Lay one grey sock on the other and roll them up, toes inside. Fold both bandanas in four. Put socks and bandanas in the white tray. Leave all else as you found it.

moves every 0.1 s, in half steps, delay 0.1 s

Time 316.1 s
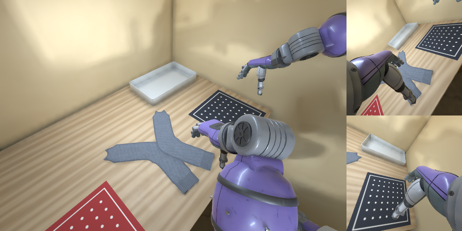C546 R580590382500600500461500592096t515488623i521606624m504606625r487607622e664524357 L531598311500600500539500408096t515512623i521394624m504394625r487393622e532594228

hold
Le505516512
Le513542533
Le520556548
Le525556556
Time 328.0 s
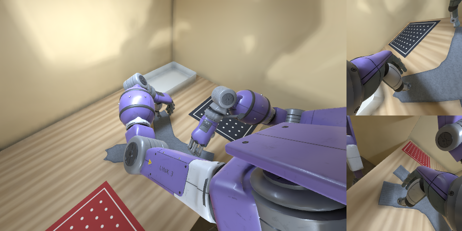C546 R531633331500600501433501425035t515522624i521572625m504572625r488572622e614606343 L493633378501600500413501452035t515478624i521429625m504428626r488428622e486589298

L500500498500500500500
hold
R502508502500494500500 L500508500
R504522502500484500500 L500520502
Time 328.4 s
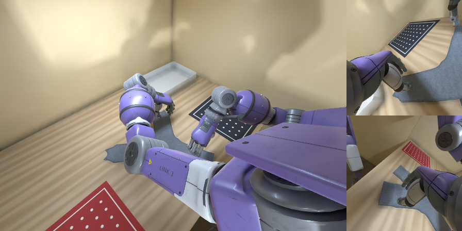C546 R531634331500600501435501424035t515522624i521572625m504572625r488572622e614606343 L493634378501600500413501452035t515478624i521429625m504428626r488428622e486589298

R504530502500478498500 L500530502
R502532502500476498500 L502532502
R502524502500482500500 L502524502
R502512502 L500514500
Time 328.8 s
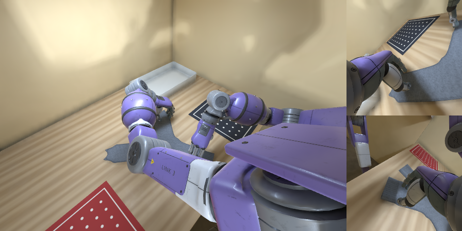C546 R532640332501600501448501415035t515522624i521572625m504572625r488572622e612605343 L493640378501600500412501452035t515478624i521429625m504428626r488428622e487591299

R502506500 L498506500
R500506500 L500506500
R500506500 L500506500
R500506500 L500506500
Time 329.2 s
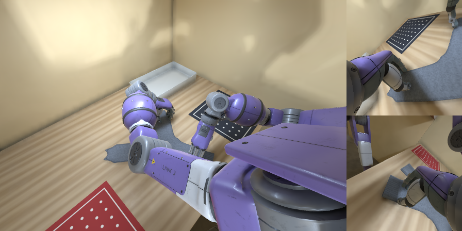C546 R532641332501600501448501415035t515522624i521572625m504572625r488572622e612606343 L493641378501600500413501452035t515478624i521429625m504428626r488428622e488591299

R500506500 L500504500
R500506500t500501500i500499500m500499500r500499500 L500504500m500501500r500501500
Rt500505500i500495500m500495500r500495500 L500504500t500496500i500504500m500505500r500505500
Rt500505500i500495500m500495500r500495500 Lm500505500r500505500
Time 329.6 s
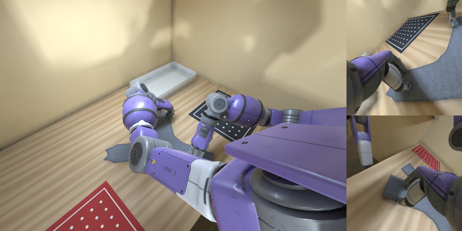C546 R532642332501600501448501415032t515523624i521570625m504570625r488571622e612606342 L493642378501600500413501452033t515477624i521429625m504430626r488429622e488591299

Rt500505500i500495500m500495500r500495500 Lt500496500i500504500m500506500r500505500
R500502500t500504500i500495500m500495500r500495500 L500502500t500497500i500504500m500506499r500505500
R500506500t500504500i500495500m500495500r500495500 L500504500t500497500i500504500m500506499r500505500
R500506500t500504500i500494500m500495500r500495500 L500504500t500497500i500504500m500505500r500505500
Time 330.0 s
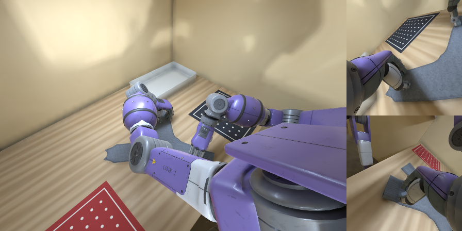C546 R532643332501600501448501415019t515529624i521564626m504563625r488564622e612606342 L493643378501600500413501452022t515473624i521435625m504438625r488436622e488591299

R500506500t500504500i500494500m500495500r500495500 L500506500t500496500i500504500m500504500r500505500
R502508502t500505500i500494500m500495500r500495500 L500506500t500496500i500504500m500504500r500505500
R502506502t500505500i500494500m500495500r500494500 L500508500t500496500i500505500m500505500r500505500
Rt500505500i500494500m500495500r500494500 Lt500496500i500505500r500505500
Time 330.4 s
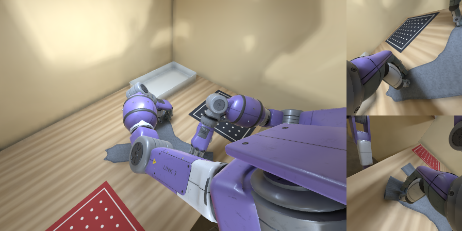C546 R532643331500600501448501415008t515534625i521557626m504557625r488557622e612606342 L493643378501600501413501451013t515469624i521440625m504443625r488443622e488591299

Rt500505500i500494500m500495500r500494500 L500506500t500495500i500505500m500504500r500505500
Rt500506500i500493499m500495500r500494500 L500506500500500500500t500495500i500505500m500504500r500506500
Rt500506500i500493498m500495500r500494500 Lt500495500i500505500m500504500r500506500
Rt500508499m500495500 L500506500t500495500i500505500m500504500r500506500
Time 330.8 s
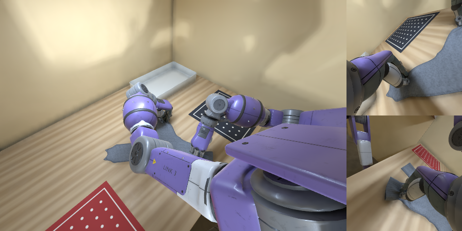C546 R532643332500600501448501415000t515538626i521552626m504551626r487549622e612606342 L493643378501600501413501451003t515465625i521446626m504448625r487450622e488591299

Rt500506498m500499499 Lt500494500i500506499m500505500
R502506502t501520492i498487495m500496497 Lt500494500i500506499m500505500
Rt503533485i497480491m501492495 L500506500t500496499i500503499m500501500
Rt505540479i497475488m501490494 Lt501481493i499511496m500505497
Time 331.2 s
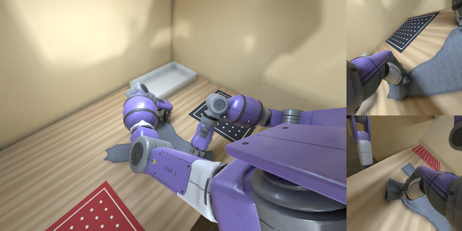C546 R532643332501600501448501415000t515539625i521551626m504550625r488547622e612606342 L493643378501600501413501451000t515464626i521451625m504451626r487453622e488591299

Lt503467485i498518492m501510495
R500504500 L500504500t505461479i497521489m501512493
Rm500490495 Lt505463480
hold
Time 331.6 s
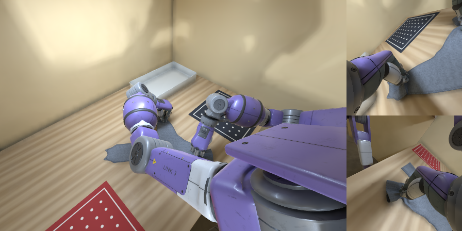C546 R532643332501600501448501415000t515542625i522550625m503549624r488547622e612606342 L493643378501600501413501451000t515460624i521454624m506451626r487453622e488591299

hold
L500504498
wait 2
R500502500 L500502498t505464481
R500492500t504531484i497482491m502494497r500503500 L498492498t504470485i498514493m499509495r500497500
R500482500t502509495i499499498m501506500r499512501 L498482498498498500500t501491495i500498499m499494498r499487501
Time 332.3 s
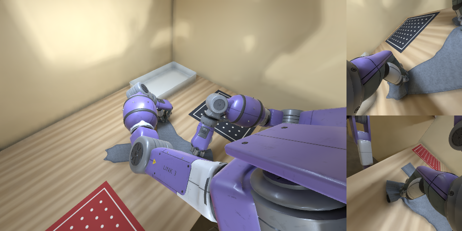C546 R532643332501600501448501415000t514542625i522550625m502548624r488547622e612606342 L493643378501600501413501452000t515460624i521453625m506451626r487453622e488591299

R500484500t501485500i500518501m501520502r498524502 L498484500t500513500i500480502m498478502r499474502
Rt501477501i500522501m501519501r500522500 Lt499522501i500479501m499483500r500482500
Rt501475501i499519499m502515500 L500500500i500484500m499486500r501492498
Rt500488500i499509499m501509500 Lt500511500i500490499m499493499r501494498
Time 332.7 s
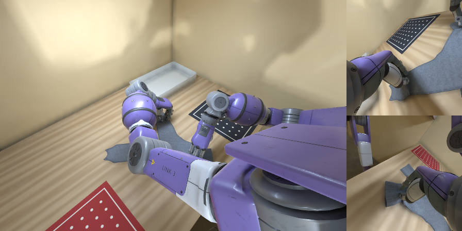C546 R532640332501600501448501415026t515527625i522568626m503567625r487571623e612605343 L493640378501600500413501451026t515474625i521434626m505433626r487431623e487591299

Rt500497500
Rt500501500m500502500 Lr500496500
Lm500499500
hold
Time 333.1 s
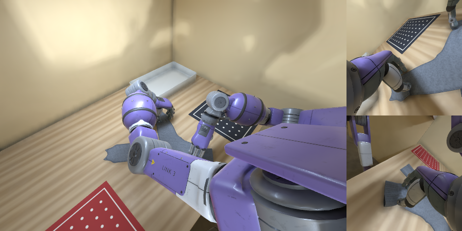C546 R532640332501600501448501415038t515520624i521574625m504573625r487573622e612605343 L493640378501600500413501451038t515480624i521427625m504427625r487426621e487591299

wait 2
R498506500 L500506502
R498516500500500502500 L500516502
R500520498 L502520502502502500500
R500516500 L502516500
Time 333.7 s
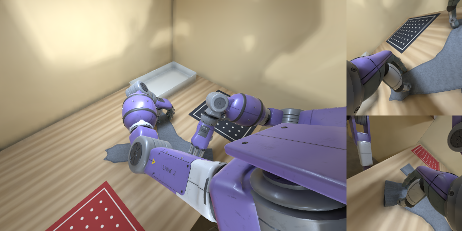C546 R532642332500600501448501415038t515520624i521574625m504573625r487573622e612606342 L493643378501600500413501451038t515480624i521427625m504427625r487426621e488591299

R500510500 L500508500
Lt500499500
hold
Rm500501501
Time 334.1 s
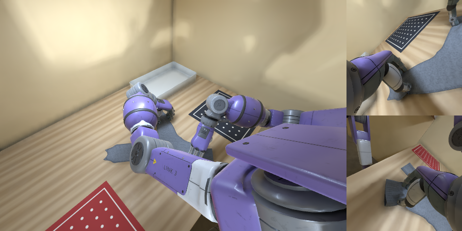C546 R532643331499600501448500415038t515520624i521573625m504572625r487573622e612606342 L493643378500600501413501451039t515480624i521427625m504427625r487426621e488591299

Lt499499501
Rm500502501
R502506502t500505500i500496500m500496500r500494499 Lt499495500i500504500m500505500r500505500
L500508500t500494500
Rt500505500i500496500m500495500r500494500 L500506500i500504500m500505500r500505500
Rt500505500i500496500m500496500r500495500 Lt500494500i500504500m500505500r500505500
R500508500t500505500i500496500m500496500r500495500 Lt500494500i500504500m500505500r500505500
